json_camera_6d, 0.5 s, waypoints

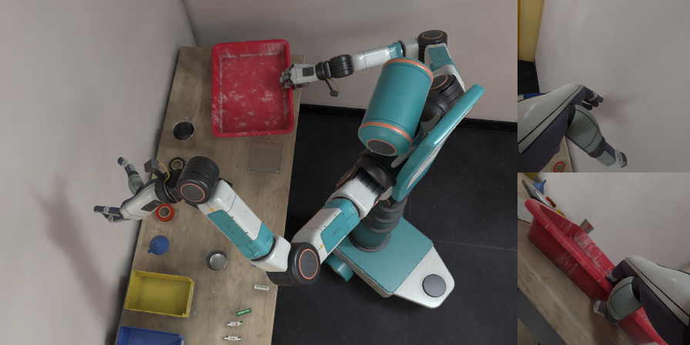R 111 -319 1824, -44 22 87, -89 -5 -44, 18, tips 15 32 121, 21 65 123, 4 66 122, -12 65 120, -28 68 108. L -315 30 1041, -75 -39 54, 44 -90 -5, 93, tips 15 10 122, 21 -103 119, 4 -105 123, -13 -106 119, -28 -101 98. Camera 2433, -6 -35 -93
{"right": {"position": [0.111, -0.319, 1.824], "rotation": [0.058, 0.973, -0.223, -0.894, -0.048, -0.445], "gripper": 0.018, "thumb": [0.015, 0.032, 0.121], "index": [0.021, 0.065, 0.123], "middle": [0.004, 0.066, 0.122], "ring": [-0.012, 0.065, 0.120], "little": [-0.028, 0.068, 0.108]}, "left": {"position": [-0.315, 0.030, 1.041], "rotation": [-0.498, -0.203, -0.843, 0.442, -0.896, -0.045], "gripper": 0.093, "thumb": [0.015, 0.010, 0.122], "index": [0.021, -0.103, 0.119], "middle": [0.004, -0.105, 0.123], "ring": [-0.013, -0.106, 0.119], "little": [-0.028, -0.101, 0.098]}}

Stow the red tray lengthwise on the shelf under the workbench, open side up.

{"right": {"position": [0.108, -0.314, 1.836], "rotation": [0.059, 0.974, -0.220, -0.894, -0.047, -0.446], "gripper": 0.000, "thumb": [0.019, 0.058, 0.110], "index": [0.020, 0.046, 0.118], "middle": [0.004, 0.056, 0.120], "ring": [-0.012, 0.059, 0.120], "little": [-0.028, 0.062, 0.108]}, "left": {"position": [-0.314, 0.030, 1.041], "rotation": [-0.498, -0.203, -0.843, 0.442, -0.896, -0.045], "gripper": 0.093, "thumb": [0.015, 0.010, 0.122], "index": [0.021, -0.103, 0.119], "middle": [0.004, -0.105, 0.123], "ring": [-0.013, -0.106, 0.119], "little": [-0.028, -0.101, 0.098]}}
